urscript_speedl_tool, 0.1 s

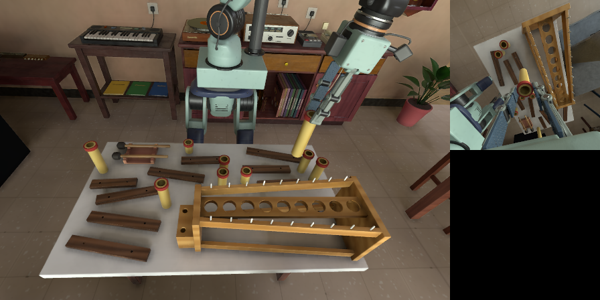R 238 289 439, -16 99 1, -6 0 -100, 39. Base. Camera 1376, 4 71 71, 100 -5 0

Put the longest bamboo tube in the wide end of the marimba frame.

speedl(in_tool([0.162, 0.174, -0.050, 0.00, 0.02, -0.22]), a=5)
rq_move(200)
set_base([0.000, 0.000, 0.00])
